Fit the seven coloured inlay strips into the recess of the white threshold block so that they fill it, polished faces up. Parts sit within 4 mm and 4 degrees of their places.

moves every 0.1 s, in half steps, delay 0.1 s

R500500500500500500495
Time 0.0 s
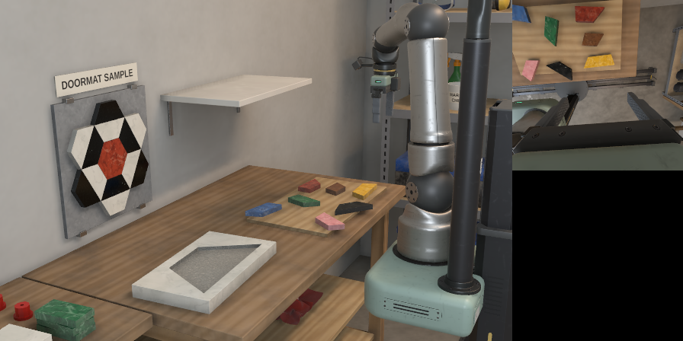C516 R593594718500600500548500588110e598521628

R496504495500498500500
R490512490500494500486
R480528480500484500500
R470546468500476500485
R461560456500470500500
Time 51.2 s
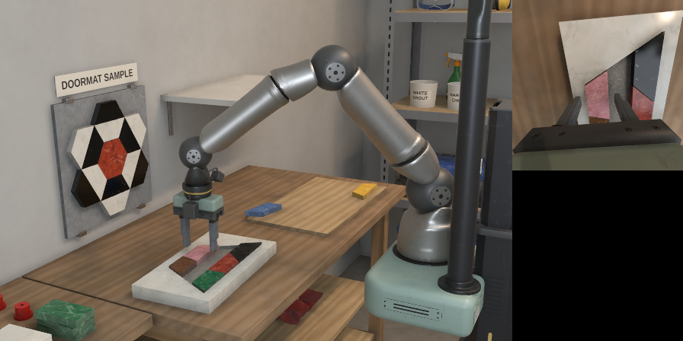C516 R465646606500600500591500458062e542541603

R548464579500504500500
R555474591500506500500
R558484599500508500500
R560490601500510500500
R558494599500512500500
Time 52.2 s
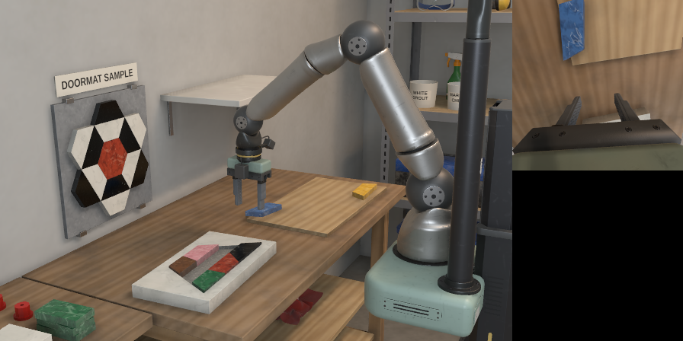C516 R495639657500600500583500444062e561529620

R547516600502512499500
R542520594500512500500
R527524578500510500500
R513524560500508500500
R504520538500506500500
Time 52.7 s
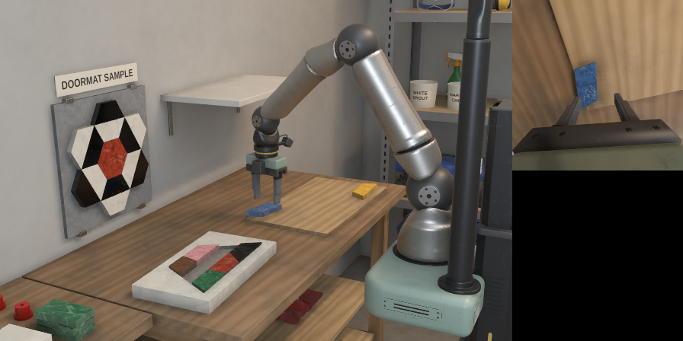C516 R506644681500600500577500436062e559532630

R497516520
R496510508502502499500
hold
hold
hold
R497498500
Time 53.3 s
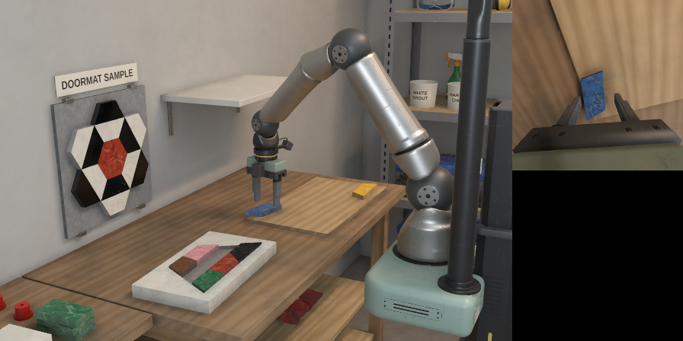C516 R506647686500600500575500434062e556534633

R494498502
R492506503
R491514505
R495518504
R498518501
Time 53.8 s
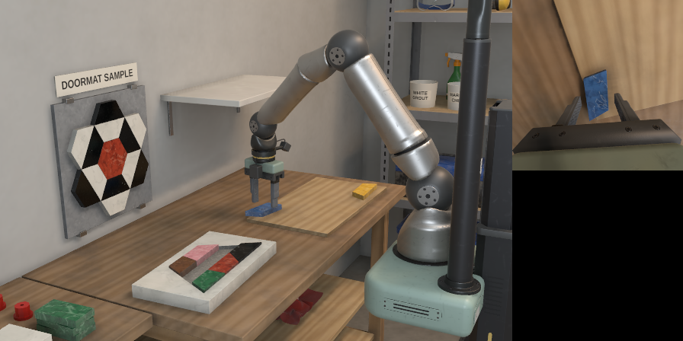C516 R504649686500600500575500434062e554535634

R500512500
R499508498
hold
hold
R500500500500500500460
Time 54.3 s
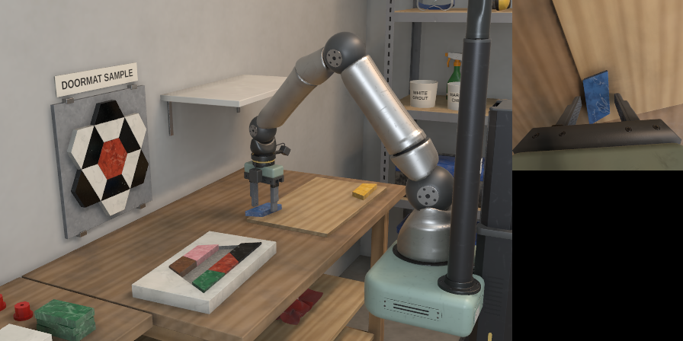C516 R504651686500600500575500434062e552536635

R500500500500500500460
R500500500500500500460
R500500500500500500490
R500500500500500500490
R500500500500500500490
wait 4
R503494498
R505488494
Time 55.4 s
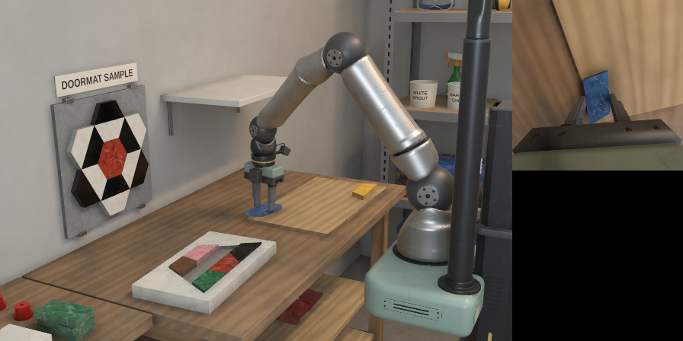C516 R504651686500600500575500434044e553536635

R505478484500498500500
R502470470500494500500
R500468457500482500500
R494472449500468500500
R487476444500452500500
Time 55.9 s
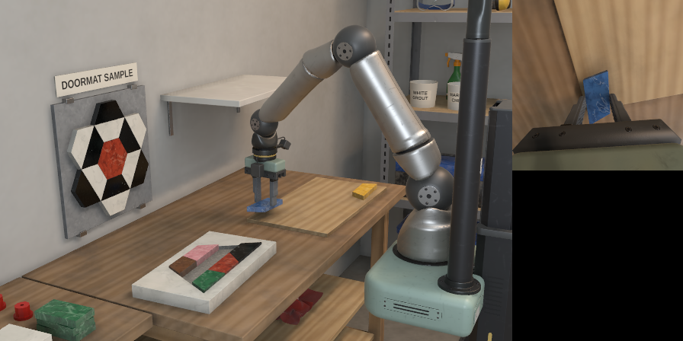C516 R504645679500600501581500441044e557532630

R486480443500438500500
R483482442500432500500
R483486442499430498500
R483488442499428498500
R481488442498428501500
